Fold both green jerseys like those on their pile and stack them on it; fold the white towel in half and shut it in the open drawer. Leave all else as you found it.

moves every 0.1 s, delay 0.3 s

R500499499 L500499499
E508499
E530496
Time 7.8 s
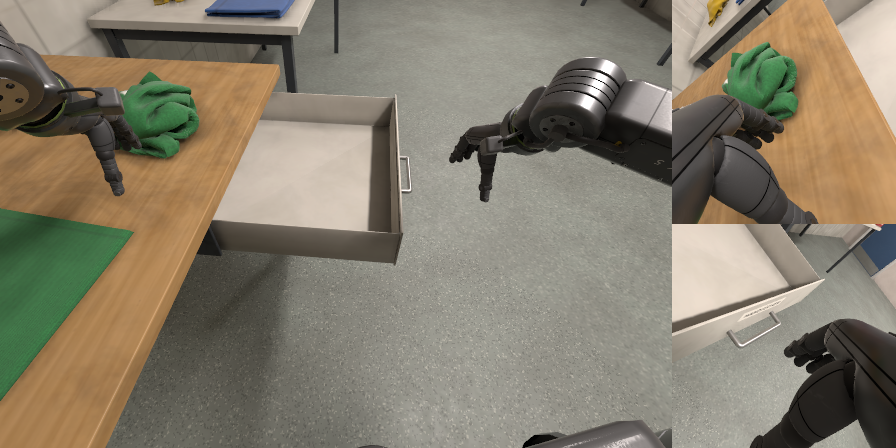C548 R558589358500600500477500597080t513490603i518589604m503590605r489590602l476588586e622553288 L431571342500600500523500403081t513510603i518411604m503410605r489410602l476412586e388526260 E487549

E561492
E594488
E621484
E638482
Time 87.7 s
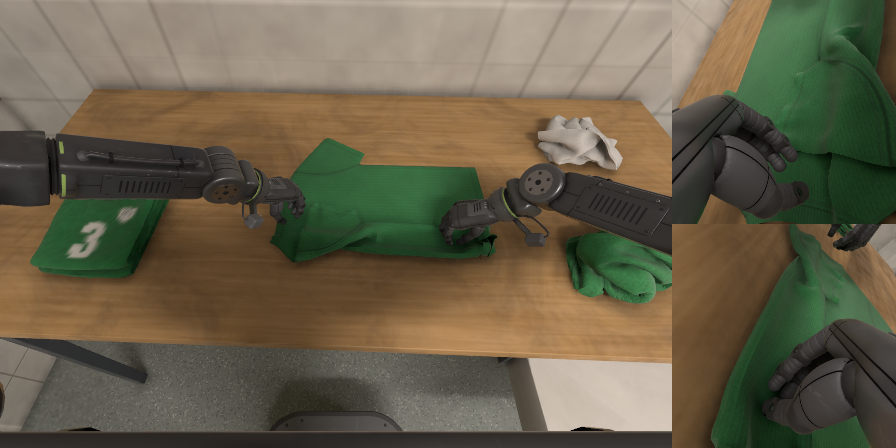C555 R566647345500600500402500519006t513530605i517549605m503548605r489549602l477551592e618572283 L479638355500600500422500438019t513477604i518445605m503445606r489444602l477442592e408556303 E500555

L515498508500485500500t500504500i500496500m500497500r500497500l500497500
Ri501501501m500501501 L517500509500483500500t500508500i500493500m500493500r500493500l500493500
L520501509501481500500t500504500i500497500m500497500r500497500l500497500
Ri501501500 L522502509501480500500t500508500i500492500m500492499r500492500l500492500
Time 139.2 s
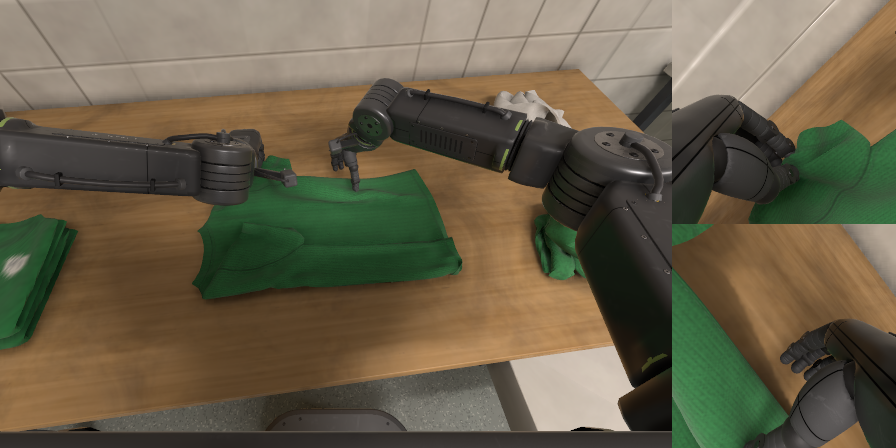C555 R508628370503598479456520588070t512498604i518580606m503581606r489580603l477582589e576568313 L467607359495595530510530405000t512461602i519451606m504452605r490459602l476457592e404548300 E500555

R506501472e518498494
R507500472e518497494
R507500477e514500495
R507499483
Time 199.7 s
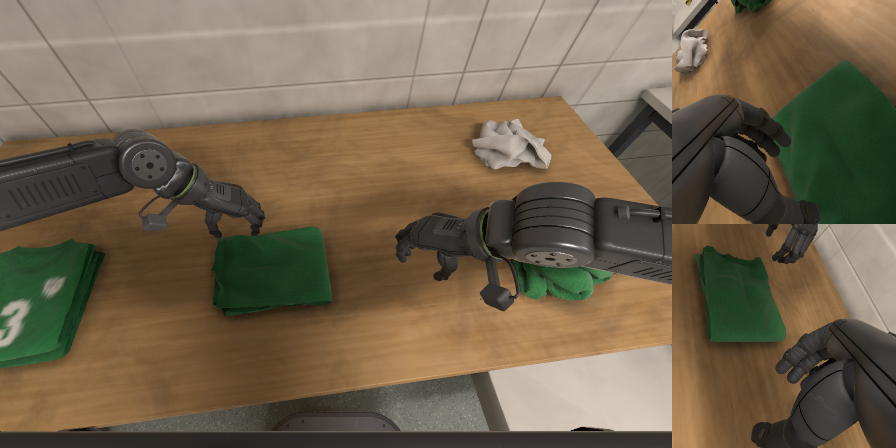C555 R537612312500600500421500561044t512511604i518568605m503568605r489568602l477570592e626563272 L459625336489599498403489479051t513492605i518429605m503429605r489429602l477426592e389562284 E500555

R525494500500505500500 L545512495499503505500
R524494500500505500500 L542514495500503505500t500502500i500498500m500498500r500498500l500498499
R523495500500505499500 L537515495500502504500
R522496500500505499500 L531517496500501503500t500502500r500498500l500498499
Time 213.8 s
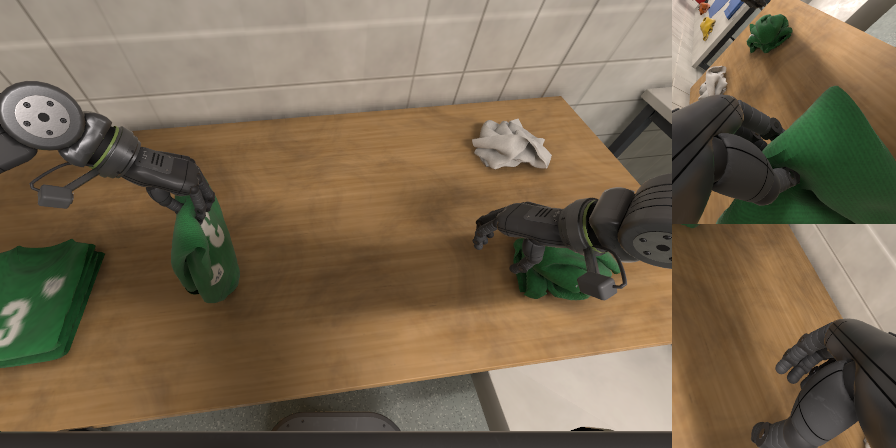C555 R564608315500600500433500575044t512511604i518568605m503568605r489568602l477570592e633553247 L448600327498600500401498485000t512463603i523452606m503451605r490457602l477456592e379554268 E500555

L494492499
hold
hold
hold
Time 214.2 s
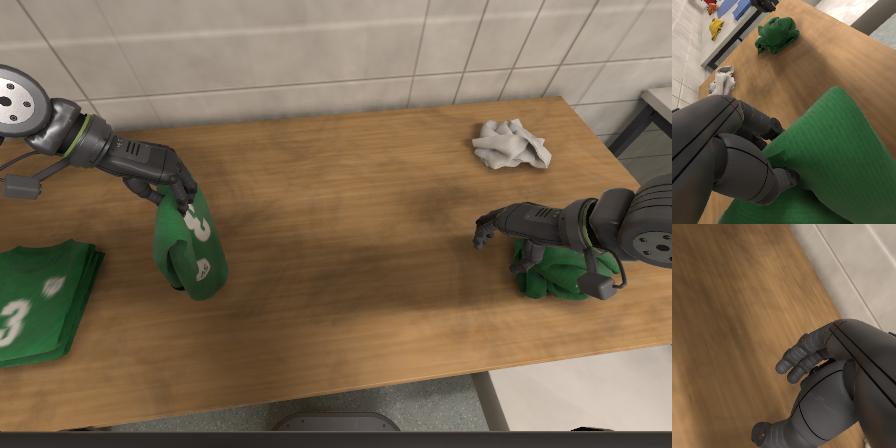C555 R564608315500600500433500575044t512511604i518568605m503568605r489568602l477570592e633553247 L444595327500600500402500482000t512463603i523452605m503451605r490457602l477456592e378553264 E500555

L500499499
hold
hold
hold
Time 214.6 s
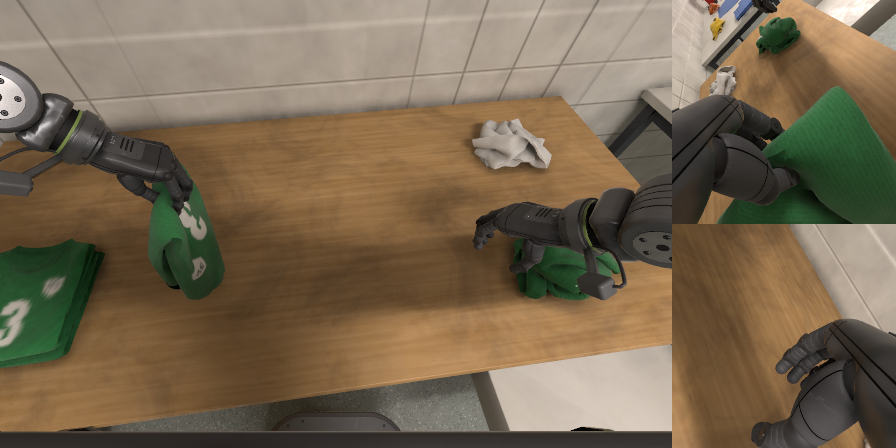C555 R564608315500600500433500575044t512511604i518568605m503568605r489568602l477570592e633553247 L443594327500600500402500482000t512463603i523452605m503451605r490457602l477456592e378553264 E500555

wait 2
L498498500500498500500
L497497503500495500500
L494495506500492500500
L493494508501490500500
L491494509501488500500
L490493511501486500500
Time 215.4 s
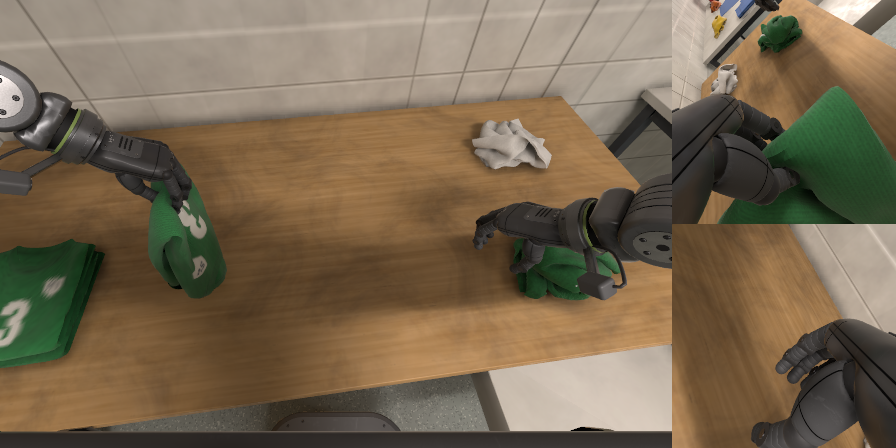C555 R564608315500600500433500575044t512511604i518568605m503568605r489568602l477570592e633553247 L442594327500600500402500480000t511463603i523452605m503451605r490457602l477456592e378553264 E500555

L490493512500485500500
L490493513500485500500
L491493513500486500500
Re500501501 L491494513501486500500e500495500
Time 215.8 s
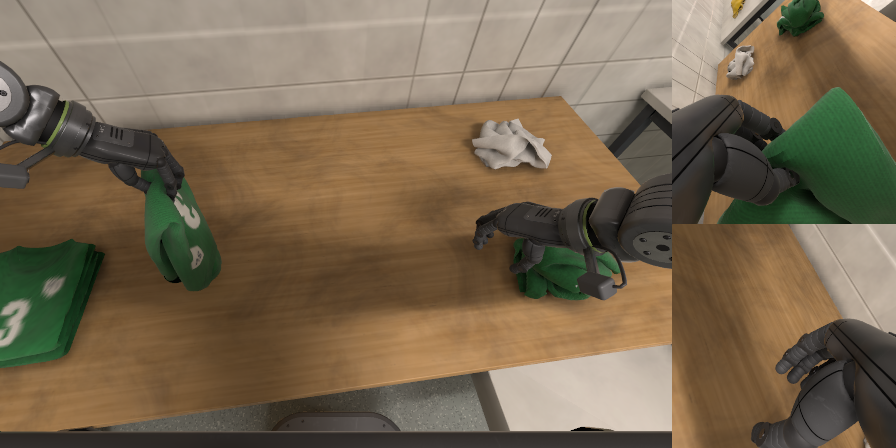C555 R564608315500600500433500575044t512511604i518568605m503568605r489568602l477570592e633553247 L439592331500600500407500464000t511463603i523452605m503451605r490457602l477456592e378552262 E500555

L492495513501486500500
L492496513500485500500
L492496514500486500500
L492497514500486500500
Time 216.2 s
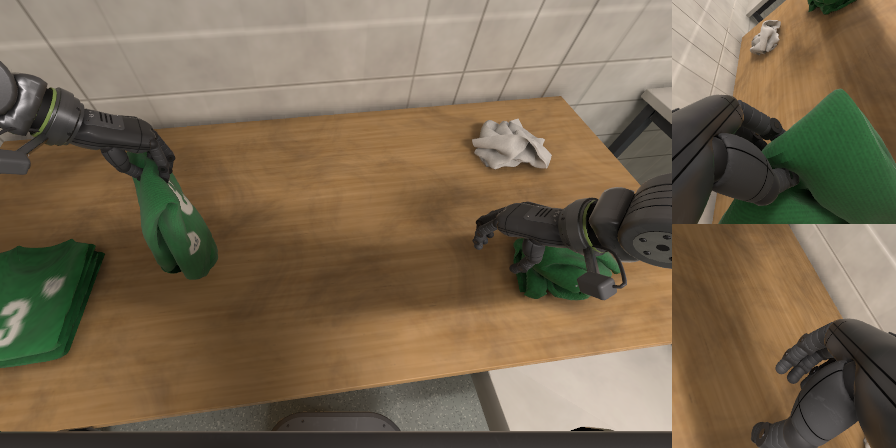C555 R564608315500600500433500575044t512511604i518568605m503568605r489568602l477570592e633553247 L436590336500600500413500451000t511463603i523452605m503451606r490457602l477456592e378552262 E500555

L493497515501486500500
L494498514501486500500
L494498515501486500500
L493498515500486500500
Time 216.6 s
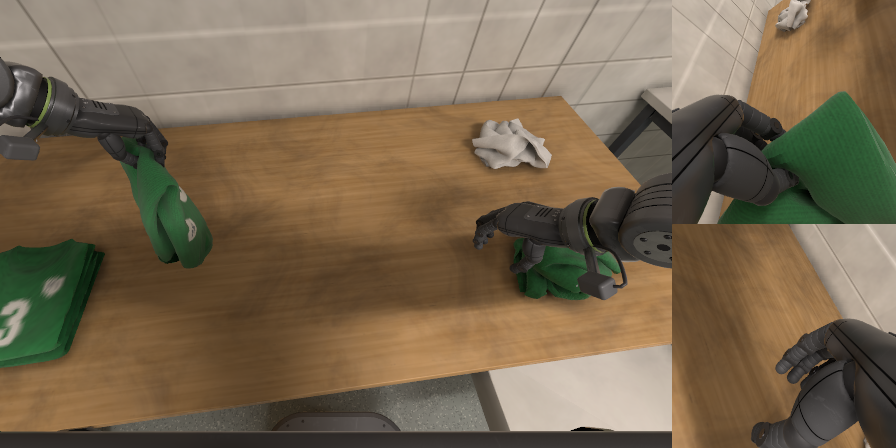C555 R564608315500600500433500575044t512511604i518568605m503568605r489568602l477570592e633553247 L433589341500600500423500436000t511463603i523453605m503451606r490457602l477456592e378550263 E500555

L493498515500485500500
L494498515500485500500
L494498515501485500500
L494498515501486500500
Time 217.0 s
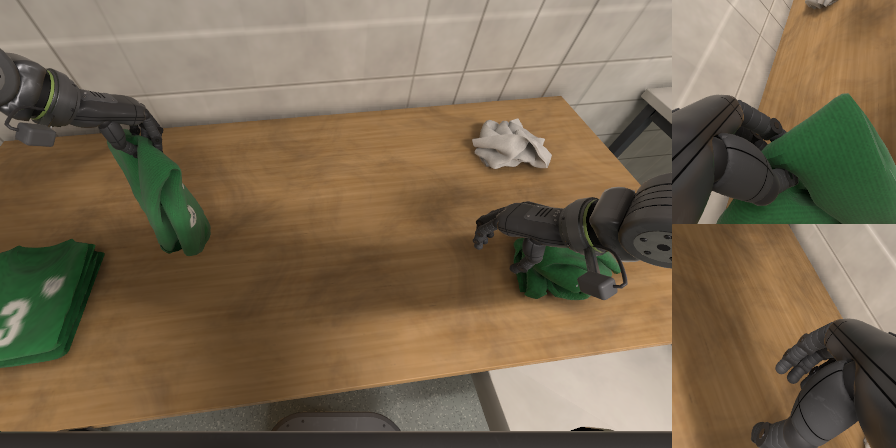C555 R564608315500600500433500575044t512511604i518568605m503568605r489568602l477570592e633553247 L431588346500600500435500424000t510463603i523453605m503451606r489456603l477456592e378550265 E500555

L494498516500486500500
L494498516500485501500
L494498516500485501500
L495498516501485500500
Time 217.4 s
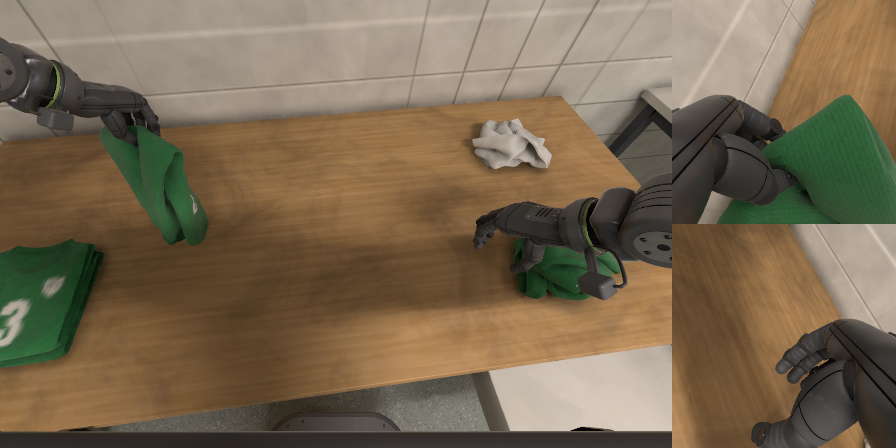C555 R564608314500600500433500575044t512511604i518568605m503568605r489568602l477570592e633553247 L428588353501600500451501413000t510463603i523453605m503451606r489456603l477456592e380550268 E500555

L495498517501485500500
L496499517501485500500
L496499516500486501500i494515493
L497499514500487500500e507496513
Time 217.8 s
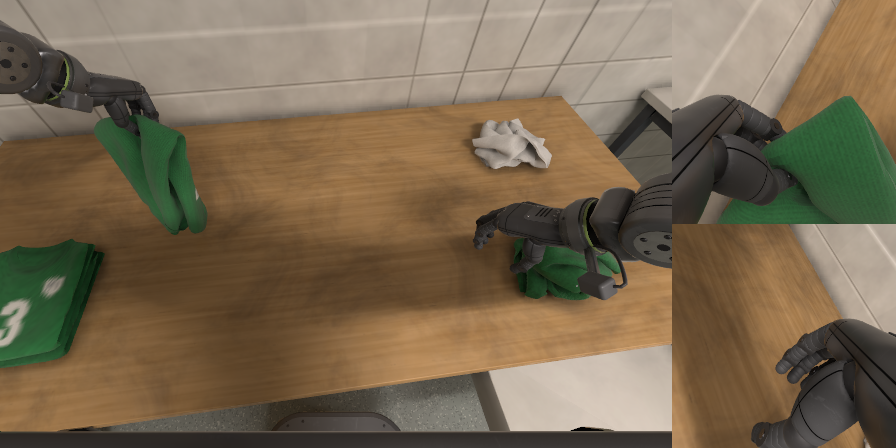C555 R564608314500600500433500575044t512511604i518568605m503568605r489568602l477570592e633553247 L426587359501600500468500405000t510463602i523454605m503451606r489456603l477456592e381550272 E500555

L497499511500490500500e506496511
R500500499 L498499508501492500500m501511495e504497507
Le503498505
hold
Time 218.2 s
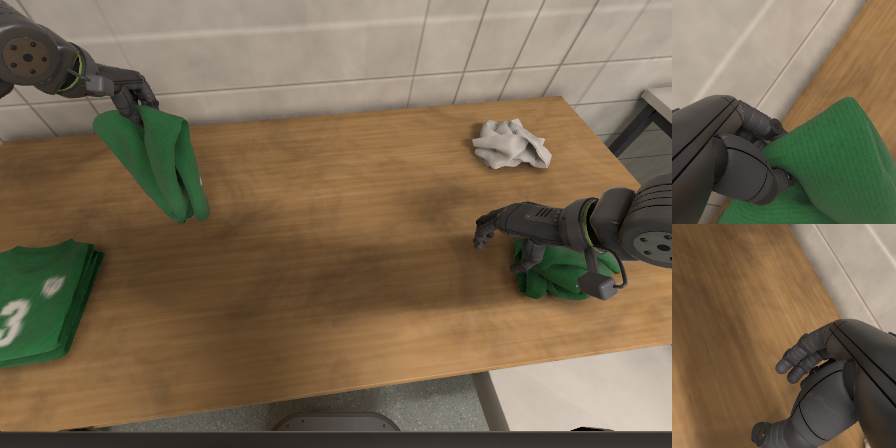C555 R564608314500600500433500575044t512511604i518568605m503568605r489568602l477570592e633553247 L425588365501600500484500401000t509463602i524455605m503450606r489456603l477456592e384549276 E500555

L500498500
R500499499 L500499499
hold
hold
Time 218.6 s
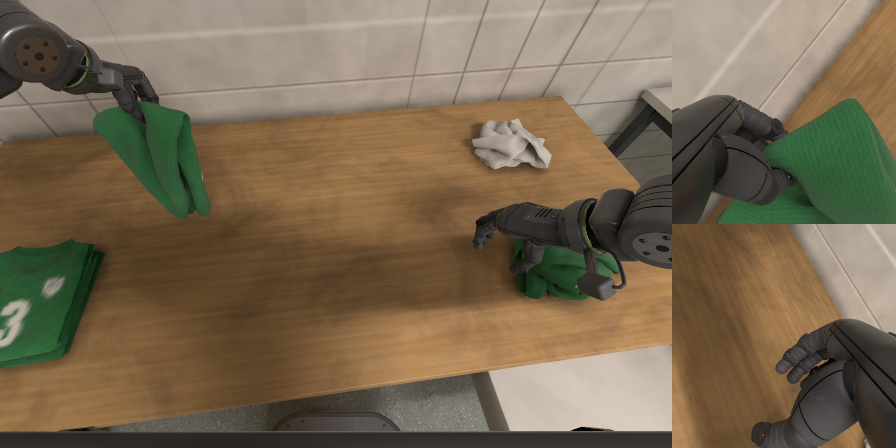C555 R564608314500600500433500575044t512511604i518568605m503568605r489568602l477570592e633553247 L424587367501600500489500401000t510463603i524455605m503450606r489456603l477456592e384548277 E500555

hold
B499502501
B496511503
B492523507
B488534511
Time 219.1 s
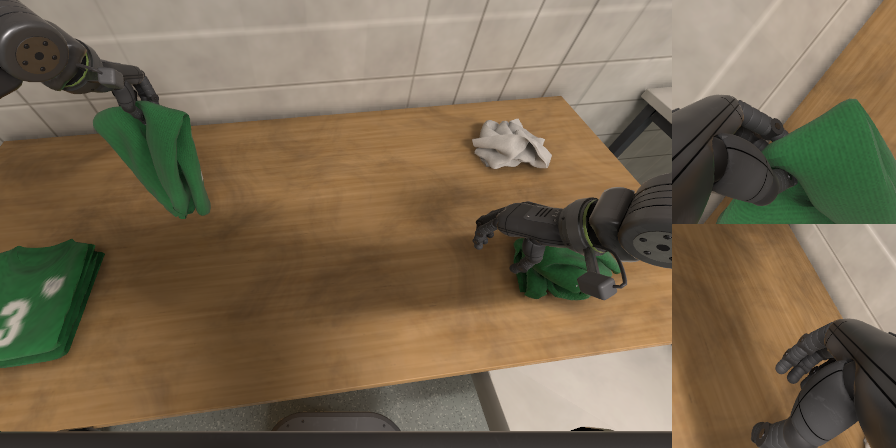C555 R564608314500600500433500575044t512511604i518568605m503568605r489568602l477570592e633553247 L424587367500600501489501401000t510463603i524455605m503450606r489456603l477456592e384548277 E500555

B484544515
B481552518
B480557519
B479558519
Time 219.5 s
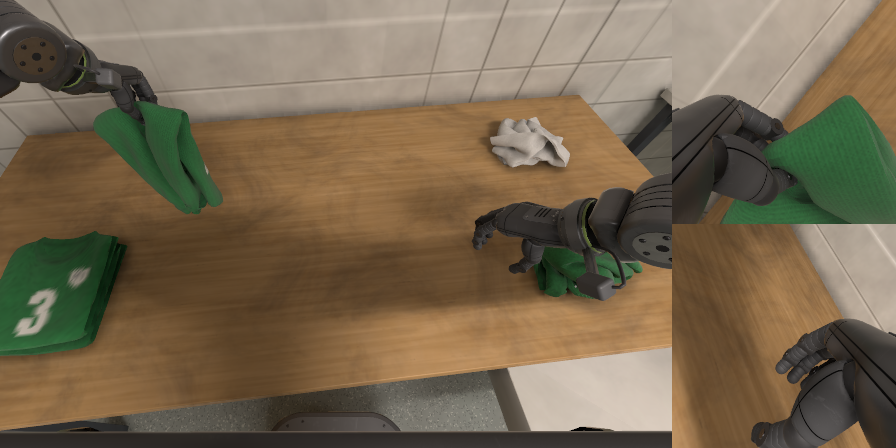C555 R563608314500600499433500575044t512511604i518568605m503568605r489568602l477570592e632553246 L423587366500600500489501401000t510463602i524455605m503450606r489456603l477456592e382548276 E500555

B479557518
B481553517
B484546515
B487536513
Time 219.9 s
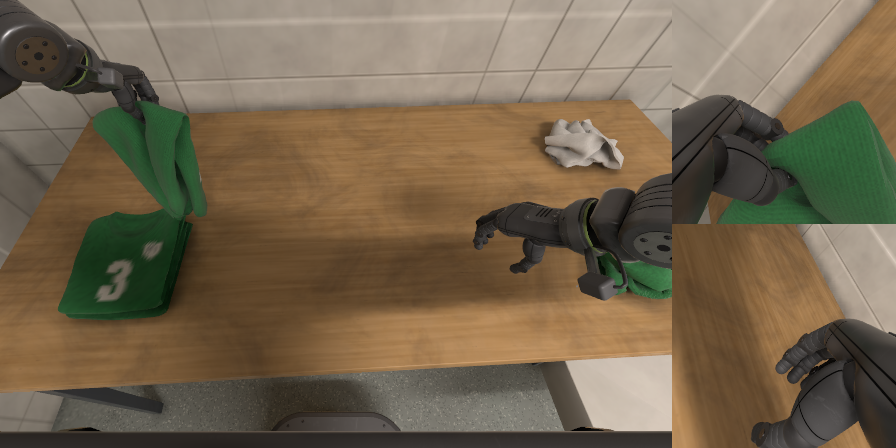C555 R564608314500600499433501575044t512511604i518568605m503568605r489568602l477570592e634553247 L424588366501600501489501401000t509463602i524455605m503450606r489456603l477456592e385548277 E500555

B491525509
B495513504
hold
hold
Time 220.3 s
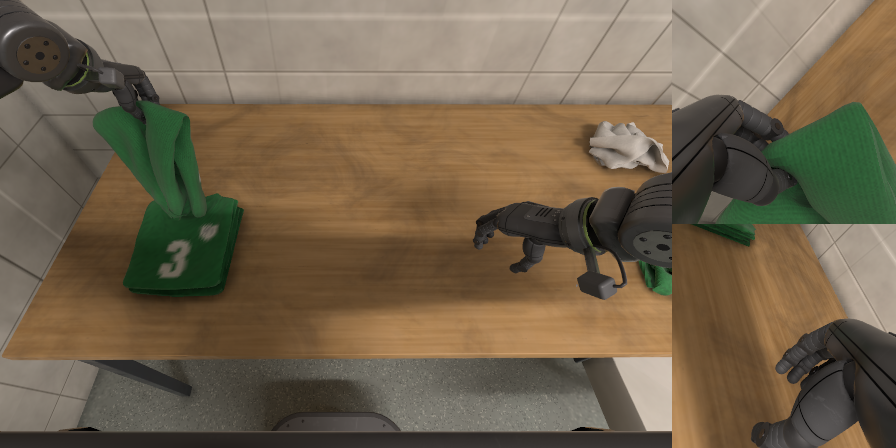C554 R565607315501600500433501575044t512511604i518568605m503568605r489568602l477570592e637553247 L425588367501600501489501401000t509463602i524455605m503450606r489456603l477456592e388548279 E500555

hold
hold
hold
hold
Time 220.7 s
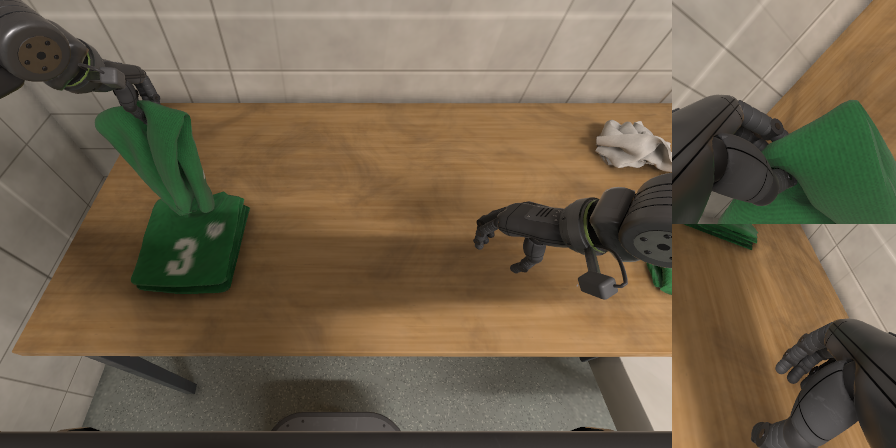C555 R564608315500600499433500575044t512511604i518568605m503568605r489568602l477570592e632553247 L424587367500600500489500401000t509463602i524455605m503450606r489456603l477456592e383548277 E500555

hold
hold
hold
E503499
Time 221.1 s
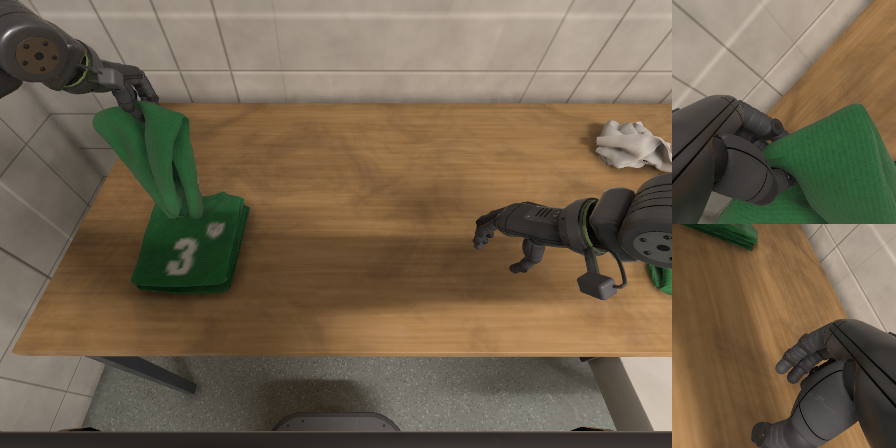C555 R564608315500600500433500575044t512511604i518568605m503568605r489568602l477570592e634553247 L424587367501600501489501401000t509463602i524455605m503450606r489456603l477456592e384548277 E500555

E521495
E548489
E573484
E579482
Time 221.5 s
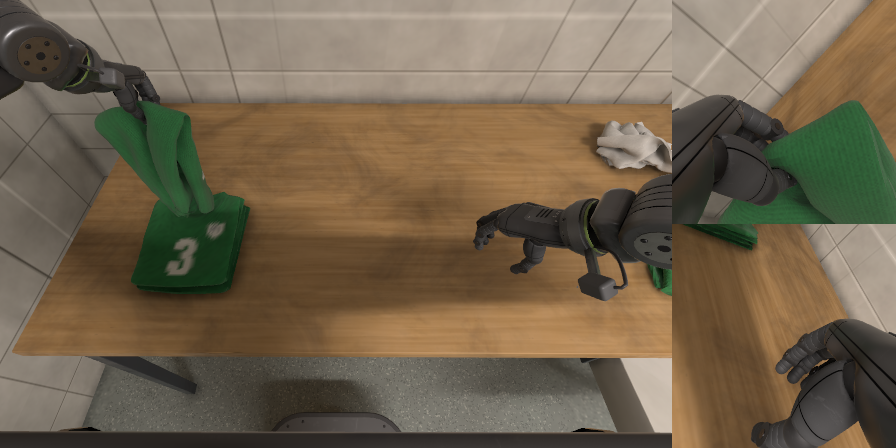C554 R565608313500600500435500576044t512511604i518568605m503568605r489568602l477570592e633553244 L427588368501600501487501401000t509463602i524455605m503450606r489456603l477456592e385548280 E501555

E563486
hold
hold
hold
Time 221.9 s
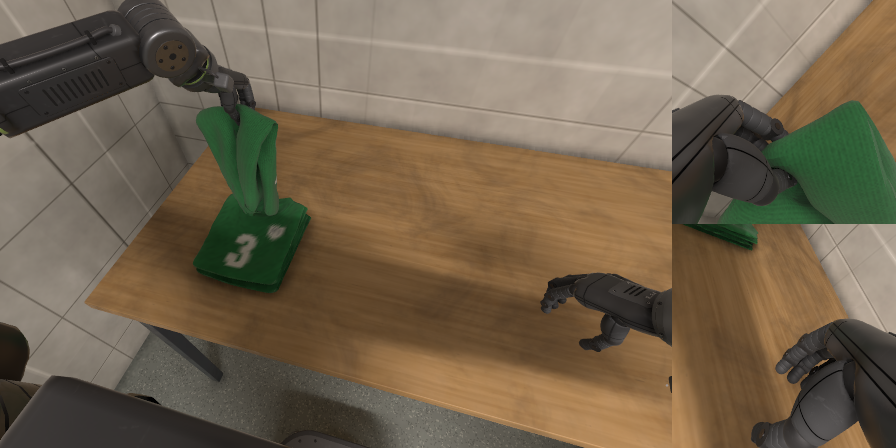C550 R586609290500600500461500592044t512511604i518568605m503568605r489568602l477570592e630554204 L470589384501600500458501409000t509463602i524455605m503450606r489456603l477456592e404549313 E519551

hold
hold
hold
hold
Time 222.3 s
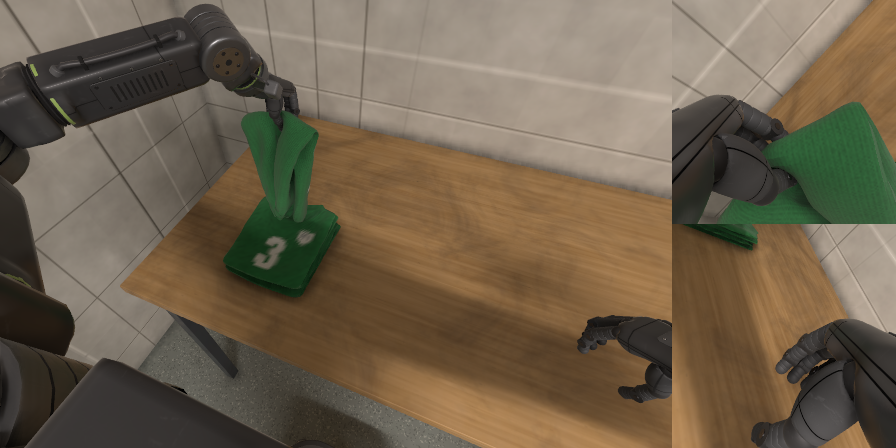C550 R589609286500600500466500594044t512511604i518568605m503568605r489568602l477570592e628554197 L478589386501600500453501412000t509463602i524455605m503450606r489456603l477456592e408549318 E522550

hold
hold
L500499501
L501500505500499500500
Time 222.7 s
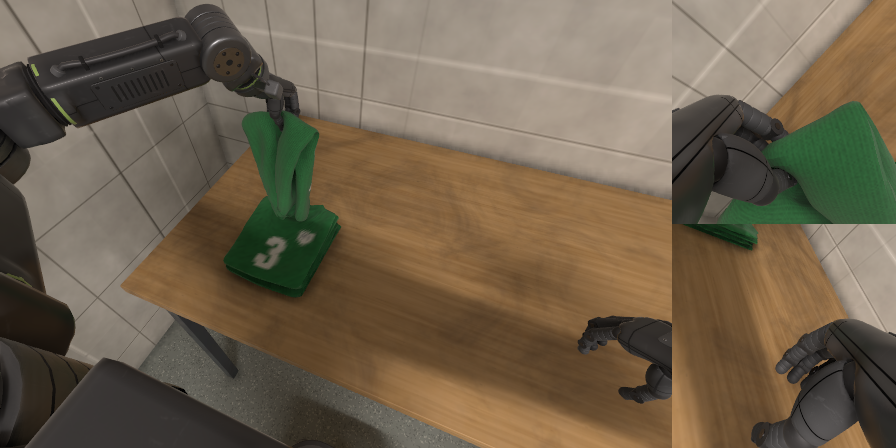C550 R589609286500600500466500594044t512511604i518568605m503568605r489568602l477570592e628554197 L479589386501600500453501412000t509463602i524455605m503450606r489456603l477456592e408549318 E522550

L502500509
L503501512500498500500
L504501515
L505501517500498500500
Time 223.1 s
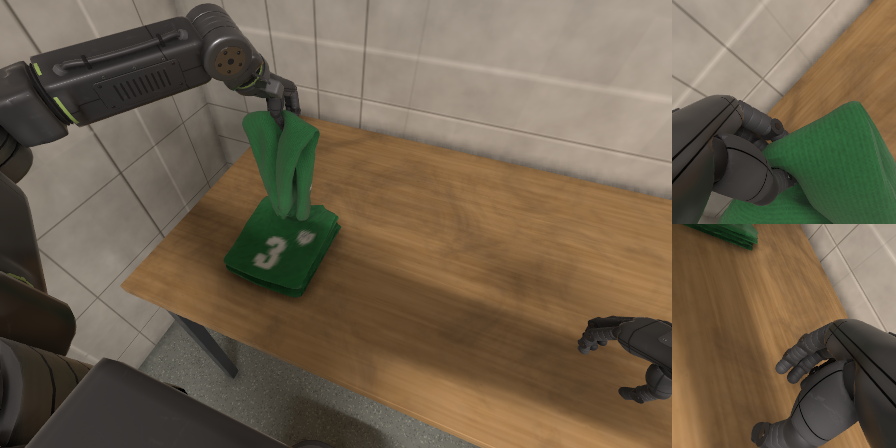C550 R589609286500600500466500594044t512511604i518568605m503568605r489568602l477570592e628554197 L479589388501600500453500412000t509463602i524455605m503450606r489456603l477456592e409549319 E522550

L505501518501498500500
L505501518501497500500
L505501518501497500500
L505501518
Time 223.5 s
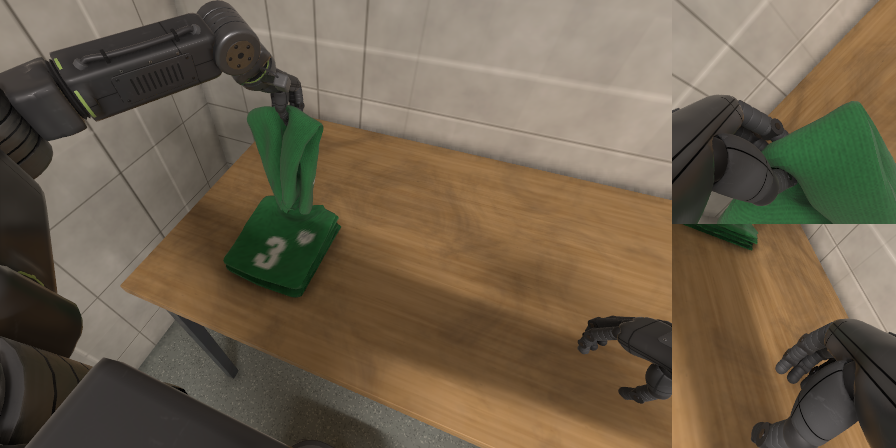C550 R589609286500600500466500594044t512511604i518568605m503568605r489568602l477570592e628554197 L481590393501600500455500411000t509463602i524455605m503450606r489456603l477456592e414550322 E522550

L505501518500498500500
L505501518500497500500
L505501518
L504502518501497500500
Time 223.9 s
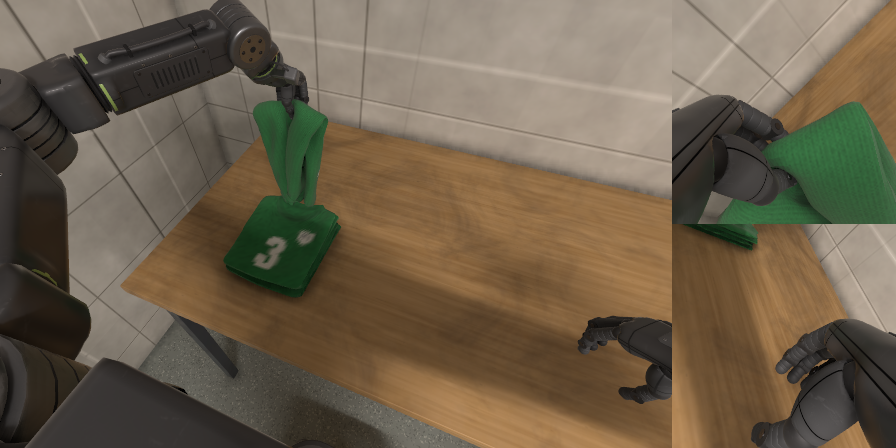C550 R589609285500600500466500594044t512511604i518568605m503568605r489568602l477570592e628554197 L482590399501600500457500410000t509463602i524455605m503450606r489456603l477456592e418550325 E522550

L504502518
L505501518501497500500
L505501519
L505501519501497501500
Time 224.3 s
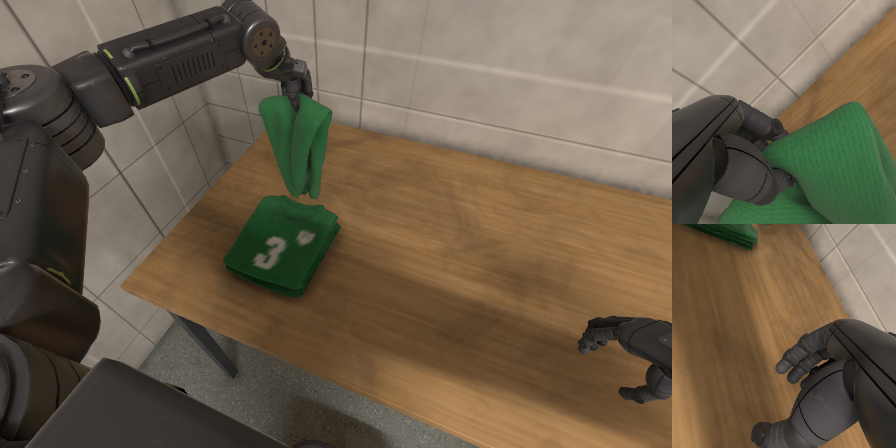C550 R589609285500600500466500594044t512511604i518568605m503568605r489568602l477570592e628554197 L484591407501600500460500408000t509463602i524455605m503450606r489456603l477456592e425551328 E522550

L504501517
L504501515500498500500
L503500512500498500500e519499505
L502500508e514498503
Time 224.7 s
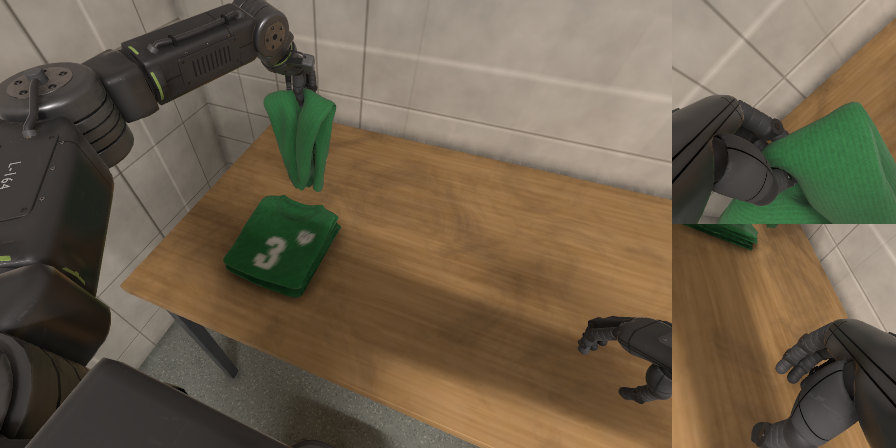C550 R589609285500600500466500594044t512511604i518568605m503568605r489568602l477570592e628554197 L486592413500600500463500407000t509462602i524455605m503450606r489456603l477456592e431551331 E522550

L501499504e509498502
Le505499501
hold
L499499499
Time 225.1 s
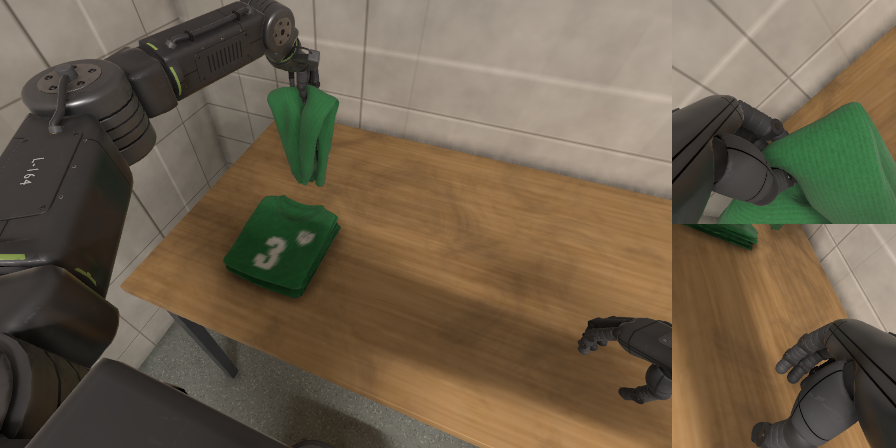C550 R589609285500600500466500594044t512511604i518568605m503568605r489568602l477570592e628554196 L487592418500600500464500407000t509462602i524455605m503450606r489456603l477456592e437551333 E522550

hold
hold
hold
hold
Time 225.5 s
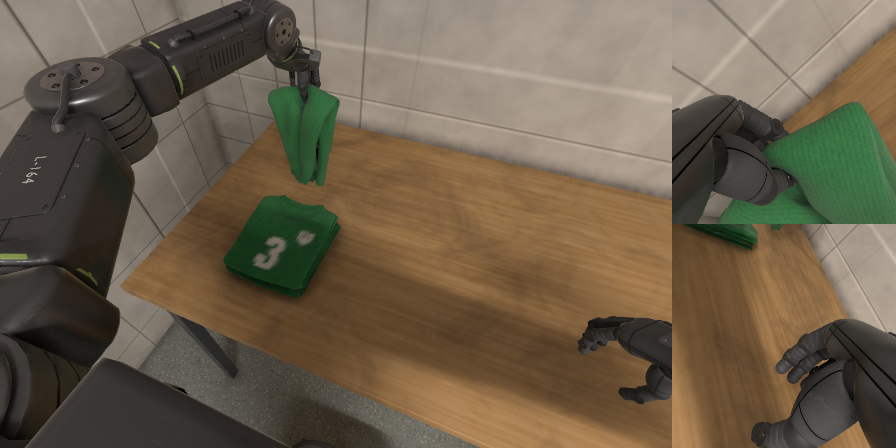C550 R589609285500600500466500594044t512511604i518568605m503568605r489568602l477570592e628554197 L487593418500600500464500407000t509462602i524455605m503450606r489456603l477456592e438551333 E522550

hold
hold
hold
hold
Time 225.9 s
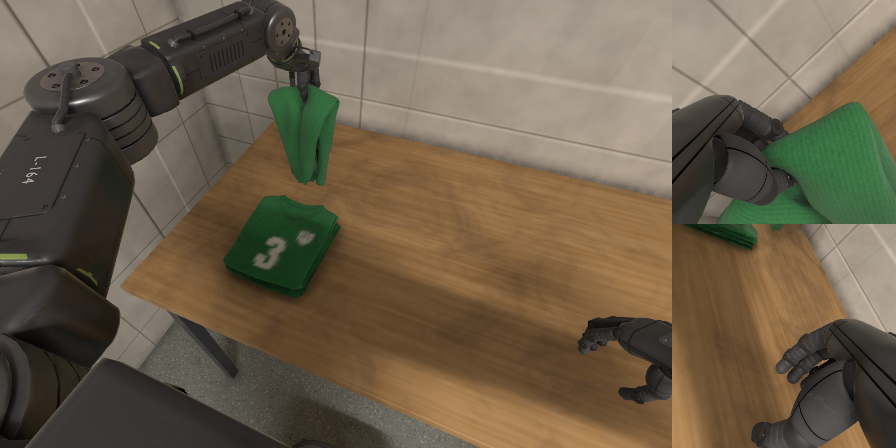C550 R589609285500600500466500594044t512511604i518568605m503568605r489568602l477570592e628554197 L487593418500600500464500407000t509462602i524455605m503450606r489456603l477456592e437551333 E522550

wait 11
L501502500
L504506501501500499500
L506511502502500499500
L507514502
L507515501502500499500
L506514500503500499500
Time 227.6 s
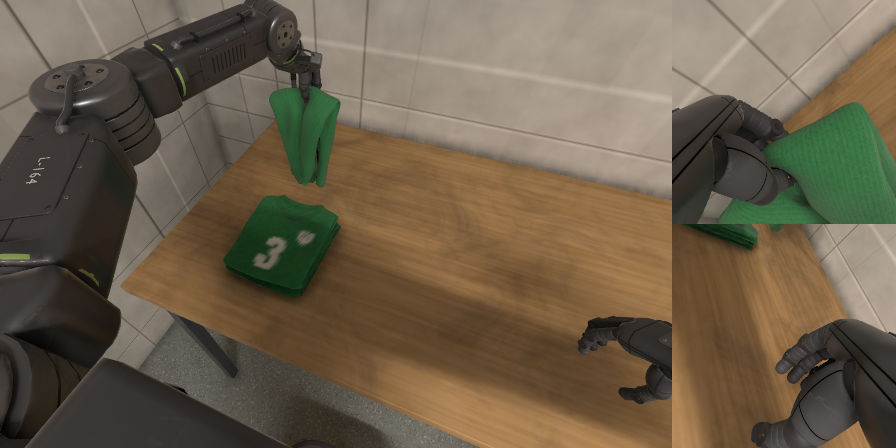C550 R589609285500600500466500594044t512511604i518568605m503568605r489568602l477570592e628554197 L488595419501600501464501407000t509462602i524455605m503450606r489456603l477456592e438552333 E522550

L503511497503500499500
L499507494503500499500
L496504488503500499500
L493503484503500499500
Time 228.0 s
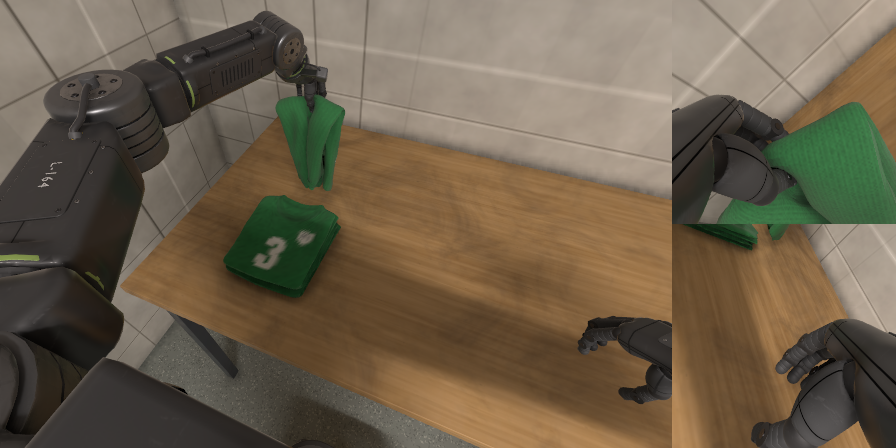C550 R589609285500600500466500594044t512511604i518568605m503568605r489568602l477570592e628554196 L490600419501600504464504407000t509462602i524455605m503450606r489456603l477456592e439554333 E522550

L492503479503500499500
L490502477502500498500
L490502474502500498500
L489501473502500498500
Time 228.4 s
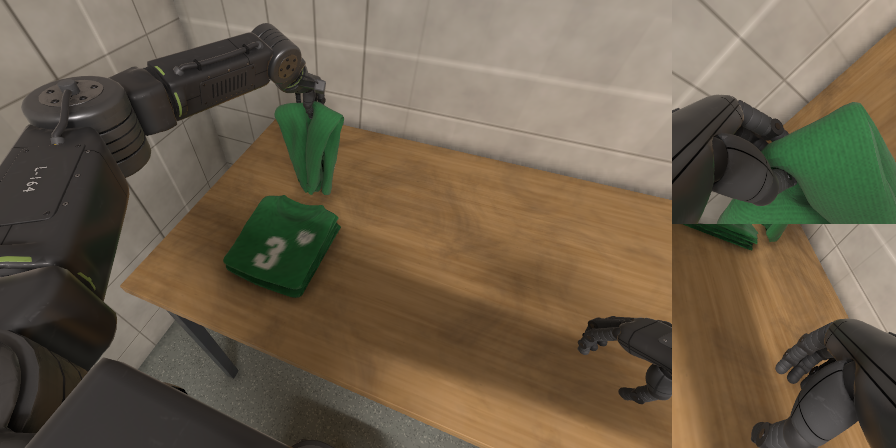C550 R589609285500600500466500594044t512511604i518568605m503568605r489568602l477570592e628554196 L489601415502600508464508407000t509462602i524455605m503450606r489456603l477456592e432555331 E522550

L489502472503500499500e473497488
L489502473503500499500
L490502474502500499500
L491503476502500499500
